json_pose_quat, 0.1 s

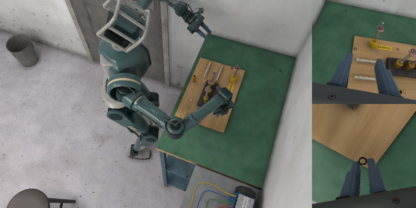R 538 -242 116, 0 1 -100, 92 39 0, 14. L 487 200 265, 72 -36 -59, -45 -89 0, 39. Base. Camera 291 -1004 1601, -6 49 -87, 100 2 -6
{"right": {"position": [0.538, -0.242, 0.116], "rotation": [0.002, -0.554, -0.832, -0.004], "gripper": 0.014}, "left": {"position": [0.487, 0.200, 0.265], "rotation": [0.102, 0.867, -0.206, 0.442], "gripper": 0.039}, "base": [0.000, 0.000, 0.000]}

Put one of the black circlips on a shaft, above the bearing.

{"right": {"position": [0.522, -0.209, 0.148], "rotation": [0.005, -0.554, -0.832, -0.004], "gripper": 0.013}}
